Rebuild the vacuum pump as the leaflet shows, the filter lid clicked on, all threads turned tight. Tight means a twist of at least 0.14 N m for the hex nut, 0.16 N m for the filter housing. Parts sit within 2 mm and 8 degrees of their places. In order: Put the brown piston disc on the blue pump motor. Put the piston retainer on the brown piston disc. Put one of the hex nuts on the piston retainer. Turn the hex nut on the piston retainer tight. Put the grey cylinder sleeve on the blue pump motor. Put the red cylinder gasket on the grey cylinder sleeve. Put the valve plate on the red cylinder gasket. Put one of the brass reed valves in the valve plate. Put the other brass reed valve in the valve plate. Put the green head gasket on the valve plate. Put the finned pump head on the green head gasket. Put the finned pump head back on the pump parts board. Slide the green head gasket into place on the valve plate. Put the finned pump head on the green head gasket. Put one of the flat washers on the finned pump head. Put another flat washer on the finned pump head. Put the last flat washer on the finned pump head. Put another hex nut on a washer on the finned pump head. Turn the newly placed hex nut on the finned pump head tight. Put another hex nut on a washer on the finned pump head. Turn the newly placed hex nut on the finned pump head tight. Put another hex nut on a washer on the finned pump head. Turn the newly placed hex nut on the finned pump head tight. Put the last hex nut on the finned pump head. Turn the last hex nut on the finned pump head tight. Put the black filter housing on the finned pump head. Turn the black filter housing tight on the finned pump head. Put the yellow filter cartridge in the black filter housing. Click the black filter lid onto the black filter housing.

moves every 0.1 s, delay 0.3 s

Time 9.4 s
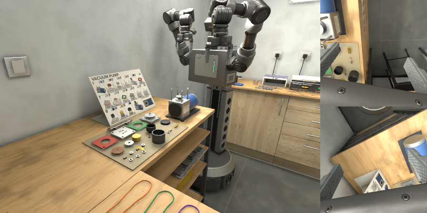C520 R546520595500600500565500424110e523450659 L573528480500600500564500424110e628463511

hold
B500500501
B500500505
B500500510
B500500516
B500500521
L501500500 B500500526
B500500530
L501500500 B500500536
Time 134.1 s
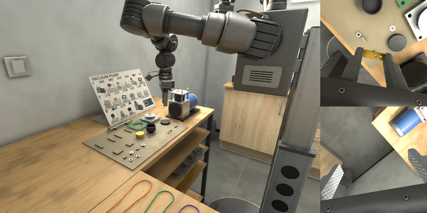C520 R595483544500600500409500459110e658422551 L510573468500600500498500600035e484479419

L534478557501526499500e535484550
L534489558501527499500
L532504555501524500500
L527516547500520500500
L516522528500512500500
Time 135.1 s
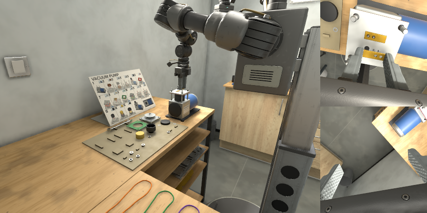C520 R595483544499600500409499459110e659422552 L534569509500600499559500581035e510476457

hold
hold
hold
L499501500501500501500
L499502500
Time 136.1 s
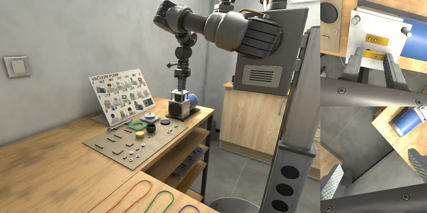C520 R595483544499600500409499459110e659422552 L534570508500600500559500581035e509476457

L500501500
hold
hold
L501500500500500500510
L500500500500500500506
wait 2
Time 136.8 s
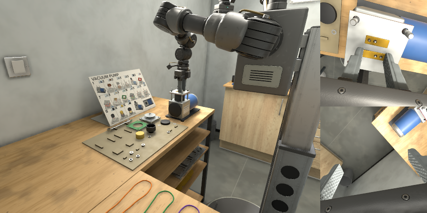C520 R595483544499600500409499459110e659422552 L534572508500600500559500581035e509477458

hold
hold
L500487500
L497475498501500500540
L480469488500500500540
L460475475500500500540e478477466
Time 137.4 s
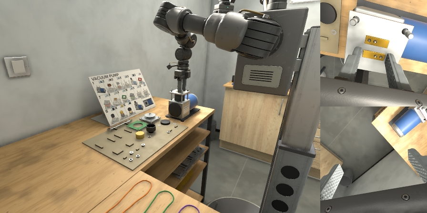C520 R595483544499600500409499459110e659422552 L534571509500600500559500581041e509477457

L443485467500500500540e470484457
L435495463500500500538
L436511463
L440525465
L447540469
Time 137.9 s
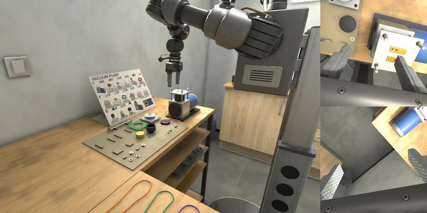C520 R595483544499600500409499459110e659422552 L514561497499600501559500581090e499468442

L451548471
L454553473
L454553473500500500500e486534484
L455554474e489533486
L458552476
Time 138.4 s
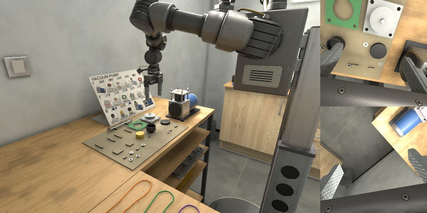C520 R595483544499600500409499459110e659422552 L488579482500600500559500581099e487481427

L471546483
L483535490e497532495
L493520497e498522497
L498508499e499512497
hold
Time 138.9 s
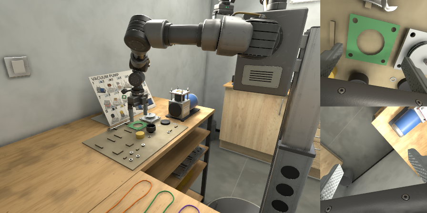C520 R595483544500600500409500459110e659422552 L471603472500600500559499581099e483498423

hold
hold
L500504500
L500509500499500500500
L501513500
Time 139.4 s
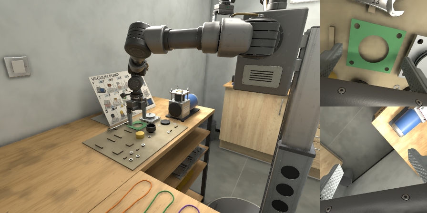C520 R595483544499600500409499459110e659422552 L470605472500600501559500581099e483501422

L501512501
L500508500
L500504500501500500489
hold
L500500500500500500500
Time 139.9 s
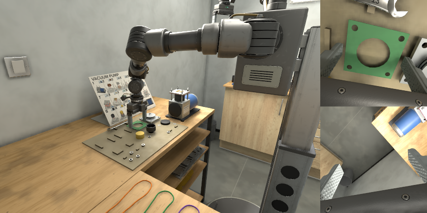C520 R595483544499600500409499459110e659422552 L470610472500600499559500581099e483504424

hold
hold
L500500500500500500496
hold
hold
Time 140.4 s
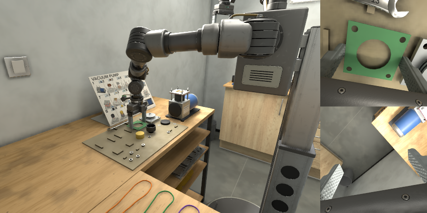C520 R595483544499600500409499459110e659422552 L470610472500600500559500581091e483504424

L500494500
L501486500
L505471504
L513459508
L524451515
L535450521
L541452525e510465516
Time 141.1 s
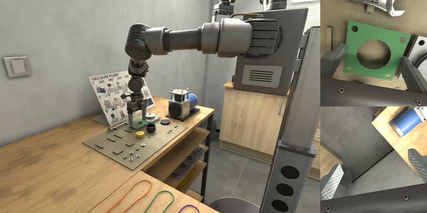C520 R595483544500600500409500459110e659422552 L472600474500600500559500581091e483498422

L542452526
L542453526
L542454526
L543457527
L546461528
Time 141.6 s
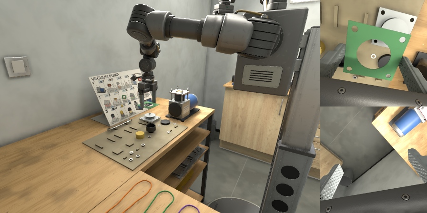C520 R595483544500600500409500459110e659422551 L489579484499600500559500581091e488481429

L551471532e527477532
L554482534e533479537
L555493535e534488538
L552501533e532499536
L539511524e523509529
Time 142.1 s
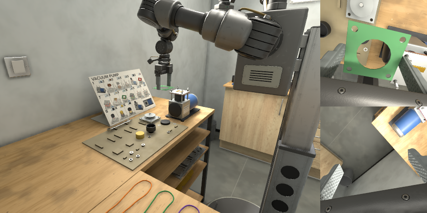C520 R595483544500600500409500459110e659422552 L512561498500600500559500581091e500469444

L524516514e513513519
L510513506501499499500e504509508
Le500504502
L499501500501500500500
hold
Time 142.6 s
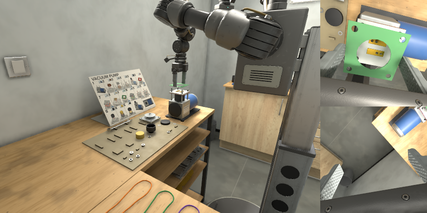C520 R595483544499600500409499459110e659422551 L531564510500600499559500581091e510472457

hold
hold
L499501499
L499503499
L499505499
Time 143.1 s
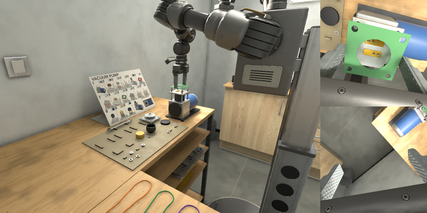C520 R595483544499600500409499459110e659422552 L531564510500600501559499581091e510472456

L500506500
L500506500
L500506500
L500506500
L500505500
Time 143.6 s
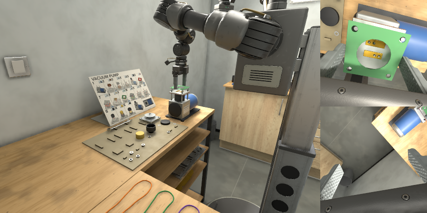C520 R595483544499600500409499459110e659422552 L531566510500600501559499581091e510474457

L500505500
L500506500
L500506499
L500506499
L500507499
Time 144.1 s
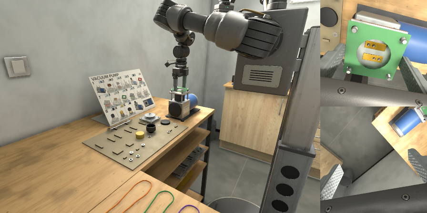C520 R595483544499600500409499459110e659422552 L531569510500600501559499581091e509476457

L500499500
hold
hold
hold
hold
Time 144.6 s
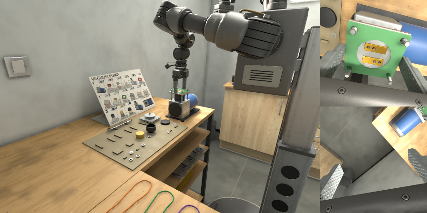C520 R595483544499600500409499459110e659422552 L531570510500600500559500581091e509476457

hold
L500499499499500498500
L501499499496500494500
L501500500495500493500
L501503500
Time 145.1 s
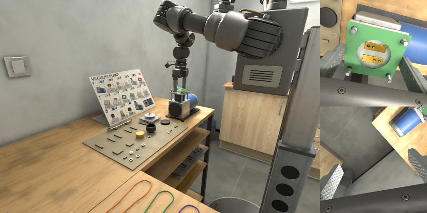C520 R595483544499600500409499459110e659422552 L531570510501600500559499581091e509476457

L500504500
L500505499
L500504499
hold
hold
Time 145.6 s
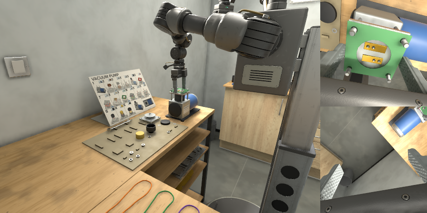C520 R595483544499600500409499459110e659422552 L531571510507600496558499581091e509478458

hold
L500500500500500499510
L500500500500500499507
hold
hold
hold
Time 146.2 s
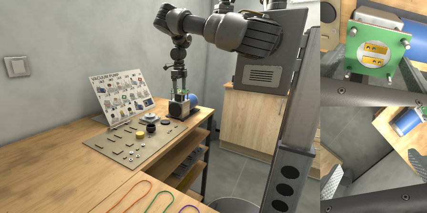C520 R595483544499600500409499459110e659422552 L531572510508600496559499581101e509479458

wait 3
L500487500
L497475498500500501482
L480470492
L461475485501500502500
L444486479
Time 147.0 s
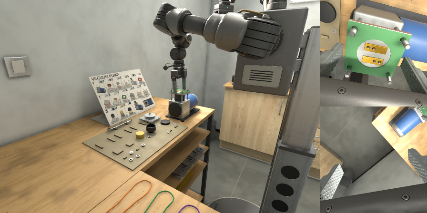C520 R595483544500600500409499459110e659422552 L531569510508600496559499581098e509476457

L437499477501500502500
L440519478501500502500
L449536482501500503500
L458550485501500503500
L465556488502500503500e486535493
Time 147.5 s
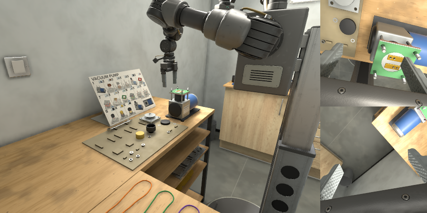C520 R595483544499600500409499459110e659422552 L509562502505600497559499581098e499472445

L470559489e490535496
L473558490502500502500e492537497
L480548493501500502500
L489535496
L497519499
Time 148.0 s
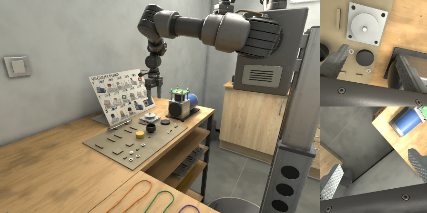C520 R595483544499600500409499459110e659422552 L490587495502600499559500581080e493489442

hold
hold
hold
hold
L500505500500500501500
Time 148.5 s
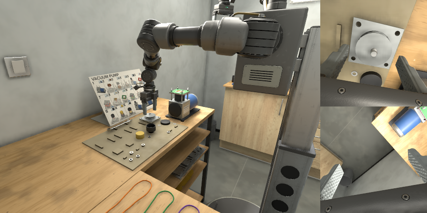C520 R595483544499600500409499459110e659422552 L486599494500600500559500581080e493496442

L501511500
L501518500
L500521500
L500516500
L500507500500500500477
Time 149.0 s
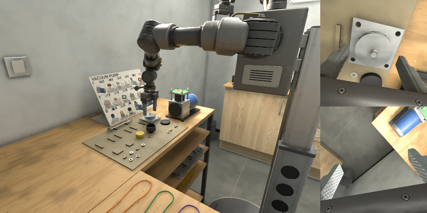C520 R595483544499600500409499459110e659422552 L486602494499600500559501581080e493499443

hold
Le499503499
hold
hold
hold
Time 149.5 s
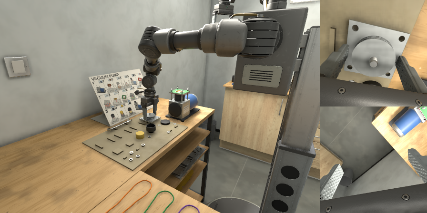C520 R595483544499600500409499459110e659422552 L486607494499600500559501581073e494502443

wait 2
L502487500
L505471501
L511451504
L517438507
L522430508
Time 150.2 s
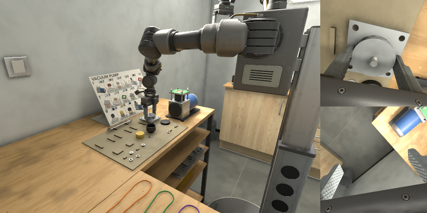C520 R595483544500600500409499459110e659422552 L487605494499600500559501581066e493499442

L524430508
L527432509
L531436511e517455505
L544450516
L557466520
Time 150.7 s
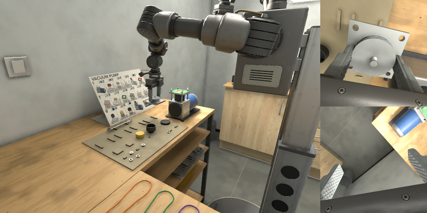C520 R595483544500600500409499459110e659422552 L497571498499600500559501581066e495478441

L566484523
L564496524
L549509518
L530516511
L513514504
